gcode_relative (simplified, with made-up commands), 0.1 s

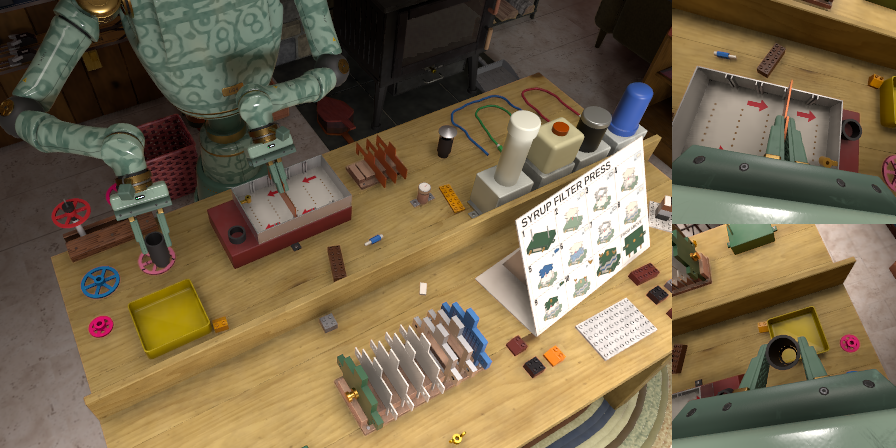R 522 -344 214, 59 -7 -80, -9 -100 2, 39. L 438 -18 137, 60 0 -80, 0 -100 0, 2. Base. Camera 1328 -373 1185, -54 31 -78, 48 87 1

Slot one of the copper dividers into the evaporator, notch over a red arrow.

T1 G91 G1 X0.0 Y0.0 Z0.0 A0.0 B0.0 C0.0 S28.8
T2 G91 G1 X-0.3 Y0.4 Z-5.9 A0.0 B-0.3 C0.0 S17.6
